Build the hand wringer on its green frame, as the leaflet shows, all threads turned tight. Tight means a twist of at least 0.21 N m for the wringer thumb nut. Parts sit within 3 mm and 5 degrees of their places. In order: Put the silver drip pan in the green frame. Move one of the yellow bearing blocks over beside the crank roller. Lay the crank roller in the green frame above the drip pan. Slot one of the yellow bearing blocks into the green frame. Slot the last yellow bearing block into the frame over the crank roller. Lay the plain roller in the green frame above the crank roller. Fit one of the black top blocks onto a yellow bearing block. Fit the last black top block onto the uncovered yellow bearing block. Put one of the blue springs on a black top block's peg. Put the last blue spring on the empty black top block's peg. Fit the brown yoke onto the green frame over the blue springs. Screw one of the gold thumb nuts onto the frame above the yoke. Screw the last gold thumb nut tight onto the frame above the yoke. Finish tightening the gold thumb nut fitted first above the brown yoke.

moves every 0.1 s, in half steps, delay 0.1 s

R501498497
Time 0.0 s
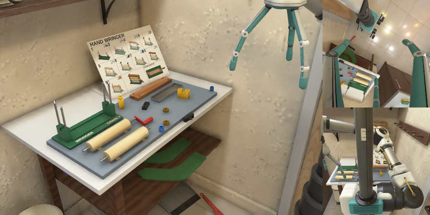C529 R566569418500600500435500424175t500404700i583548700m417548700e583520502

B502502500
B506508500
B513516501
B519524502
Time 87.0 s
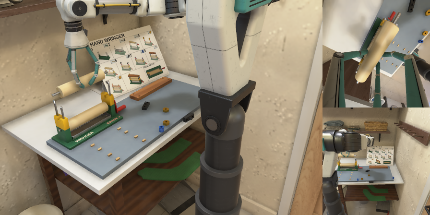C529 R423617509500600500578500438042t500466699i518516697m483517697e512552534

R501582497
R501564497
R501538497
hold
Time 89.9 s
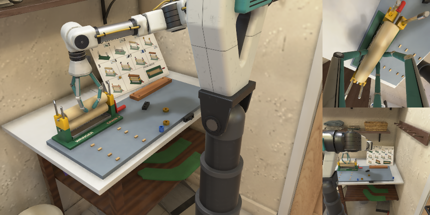C529 R423643509501600500578500438043t500465699i518517697m483517697e512562529

Rt500493501i516504502m483504502
Ri507502500m492502500
Rt500499500i501501500m498500500
Rt500501500m501500500
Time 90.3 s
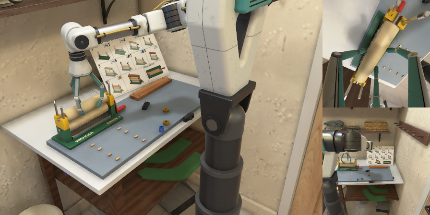C529 R423644509501600501578500438072t500458700i537521700m463521700e512562529

Ri499500500
Rm501500500
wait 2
R500488496
R502478495
R502460495
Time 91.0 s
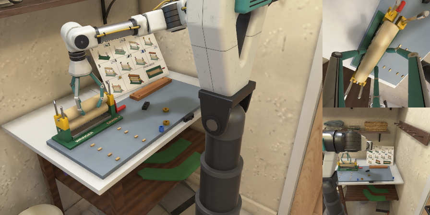C529 R423643509501600501578500438071t500459700i536521700m464521700e512562529

R502448495
R501446497
R502452499t500503500i498498500m502498500
R508456505500504500500t500509500i493496500m507496500
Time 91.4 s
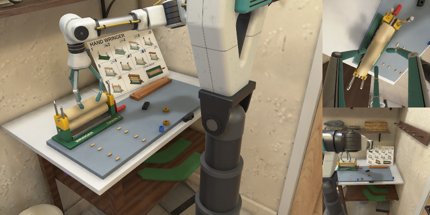C529 R423635509501600501578500438070t500459700i536521700m464521700e512559531

R520456514500506500500t500512500i489494500m510494500
R542450531500514500500t500513500i489494500m511494500
R564444548500520500500t500513500i489494500m511494500
R580442563500526500500t500506500i490494500m511494500
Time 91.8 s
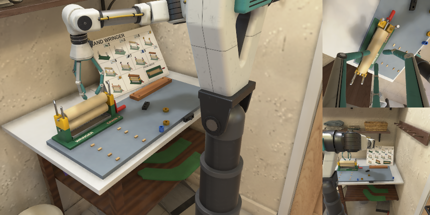C529 R427628512500600501575500434043t500474700i524514700m475514700e515557534

R587442569500528500500t500506500i495497500m505497500
R581454561500524500500t500502499
R569466551500520500500t500507498i494496498m505497498e568480538
R550482536499516498500t500501500i498499500m502499500
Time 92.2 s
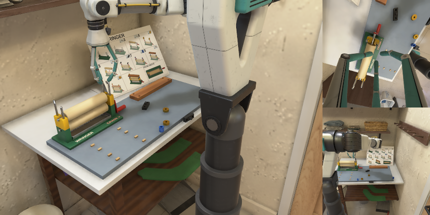C529 R441619524500600500564500424027t500481699i517510700m482510700e529554544

R536492527499512498500
R539512528499512498500i502501501
R549532537500516500500
R564556548500520500500
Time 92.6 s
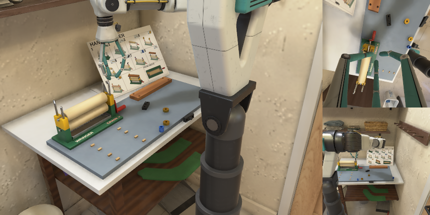C529 R448619529500600500558500419023t500482699i515509700m484509700e537552547

R573574556500522500500
R576588559500524500500
R576594559500524500500
R577594560503524501500
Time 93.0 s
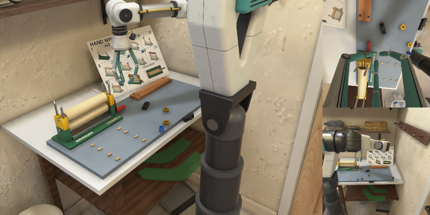C529 R458630538500600500549500413023t500482700i516509700m484509700e549556549

R577594560503524501500
R574592557500522500500
R567586551500520500500
R550572536500516500500
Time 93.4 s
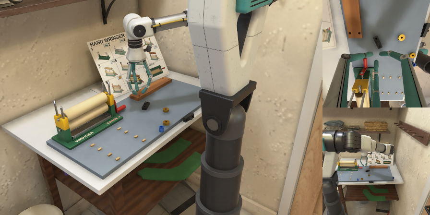C529 R472648549500600500535500406023t500482700i516509700m484509700e562561549

R532554522
R516532509
R505514502
hold
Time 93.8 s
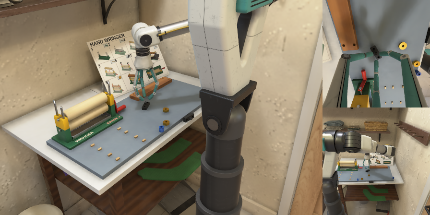C529 R478657554500600500529500404023t500482700i516509700m484509700e567564548

hold
hold
R500498496
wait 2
R499508496500502500500
R498520494502504499500
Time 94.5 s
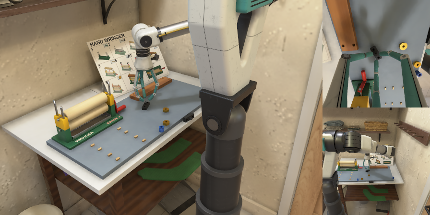C529 R478658554500600500529500404023t500482700i516509700m484509700e567564548

R500528496
R500528496
hold
R499508496
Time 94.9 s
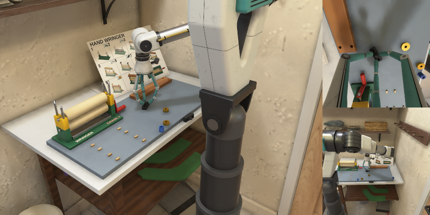C529 R478662553500600500528500404023t500482700i516509700m484509700e566566547

hold
hold
R501498497
Rt500505500i495497500m504497500
hold
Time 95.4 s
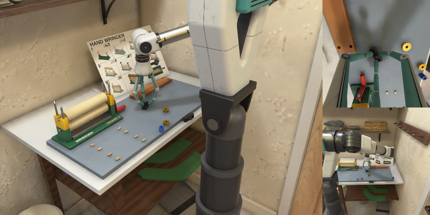C529 R477663553500600500528500404023t500482700i516509700m484509700e566567547

Rt500505500i495497500m505497500
Rt500505500i495497500m505498500
Rt500505500i495497500m505498500
Rt500505500i495497500m505497500
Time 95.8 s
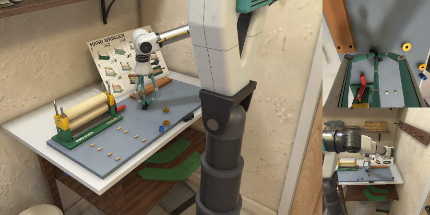C529 R478663553500600500528500404010t500489700i509505700m490506700e566567547

Rt500502499i497498499m503498499
Rt500507497i490494496m509494496
Rt500512495i484491492m516491492
Rt500514494i482490491m518490491
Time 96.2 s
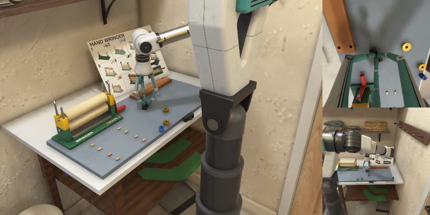C529 R478663553500600500528500404006t500490700i508504700m492505700e566567547

hold
Rt500513495
Rt500512496
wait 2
R499482496
